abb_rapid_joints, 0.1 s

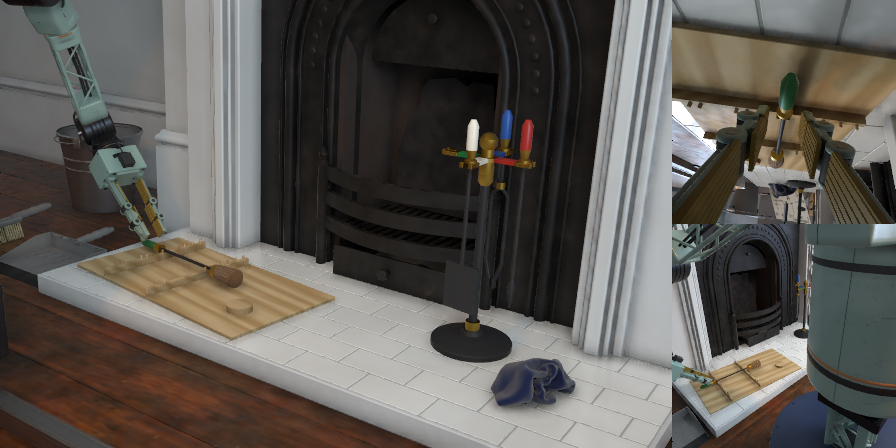R joints -23 112 38 137 -65 -28, 782 88 126, -11 -71 -69, 99 -14 -1, 39. Torso joints 9. Base. Camera -617 -1477 794, 78 54 -30, 58 -82 3
MoveAbsJ [-22.6,112.3,38.4,137.1,-65.0,-28.4], vmax, fine, tool0;
g_MoveTo 39.1;
Set_torso [9.4];
Set_base [0.0,0.0,0.0];

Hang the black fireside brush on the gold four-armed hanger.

MoveAbsJ [-22.3,115.0,34.9,136.3,-64.9,-28.7], vmax, fine, tool0;
Set_base [0.0,0.1,0.0];
